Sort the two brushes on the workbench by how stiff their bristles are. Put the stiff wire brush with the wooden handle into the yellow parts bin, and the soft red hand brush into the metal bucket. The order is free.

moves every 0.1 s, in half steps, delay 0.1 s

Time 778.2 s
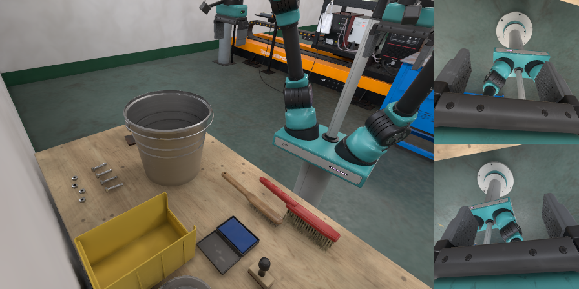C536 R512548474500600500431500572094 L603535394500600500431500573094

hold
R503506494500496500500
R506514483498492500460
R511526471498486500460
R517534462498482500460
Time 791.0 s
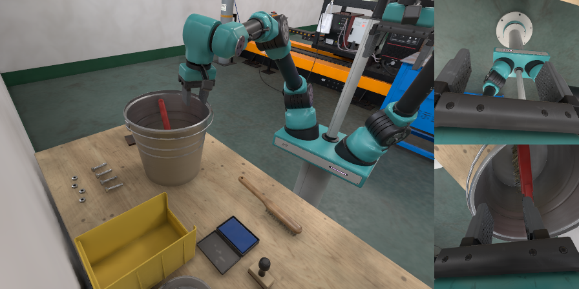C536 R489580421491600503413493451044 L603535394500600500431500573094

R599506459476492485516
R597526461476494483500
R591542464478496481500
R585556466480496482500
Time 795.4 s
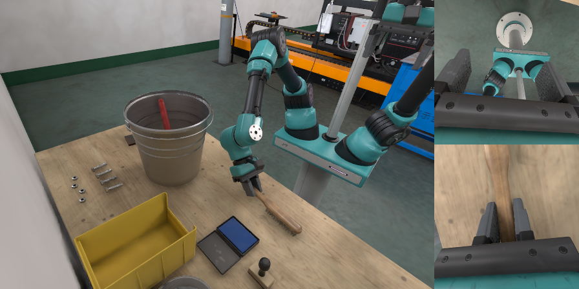C536 R540649393539577449421500439021 L603535394500600500431500573094

R493462487501506508500
R492454485501508508500
R490446483501510510500
R486442480500512514500
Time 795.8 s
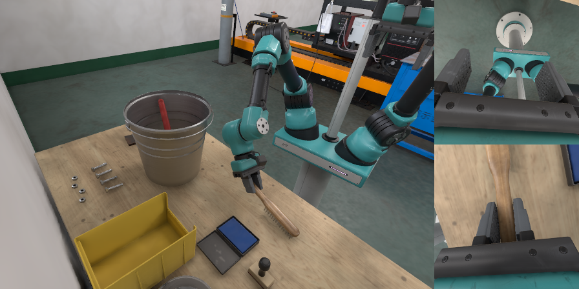C536 R539642391533579448418496442022 L603535394500600500431500573094

R480434478502512516500
R473428477502514516500
R467426476502516518500
R459424475504518521500
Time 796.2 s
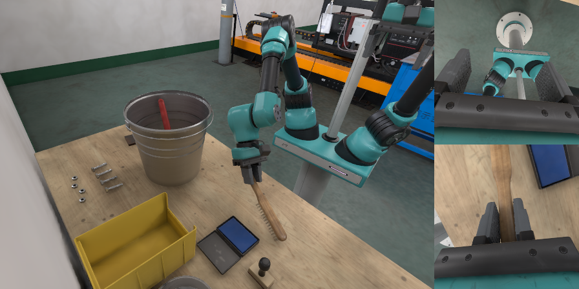C536 R534628386518583448414488450022 L603535394500600500431500573094

R455430473505518523500
R449432472505520523500
R445438469505522525500
R443444471505522525500
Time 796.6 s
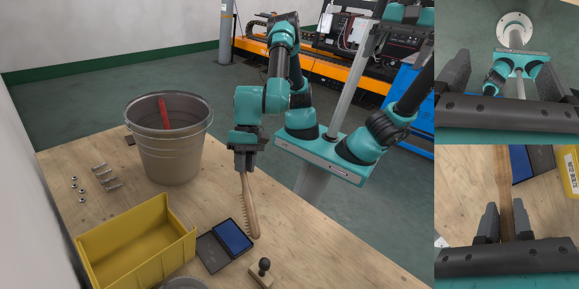C536 R524612380497587450411475462021 L603535394500600500431500573094

R447454474505520525500
R450462478505518523500
R460472481504514519500
R469480488502512514500
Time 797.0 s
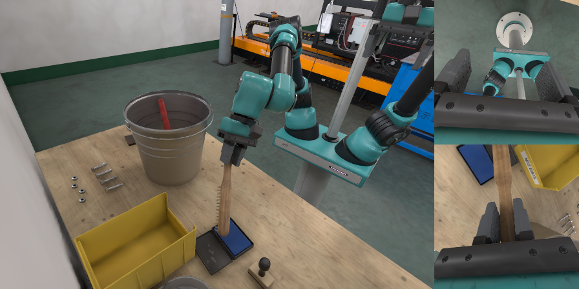C536 R512601375474586456412460474021 L603535394500600500431500573094

R485490494
hold
hold
hold
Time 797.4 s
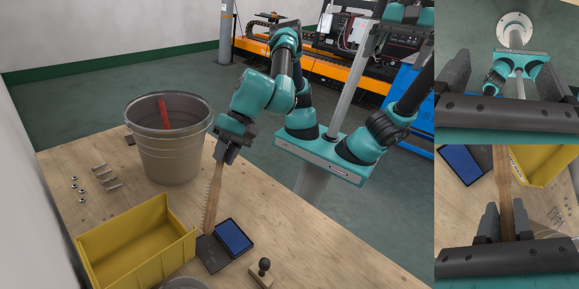C536 R508598373466585459414455478021 L603535394500600500431500573094

R495496509504502504500
R490490521509504509500
R485484528513506514500
R479484528514508520500
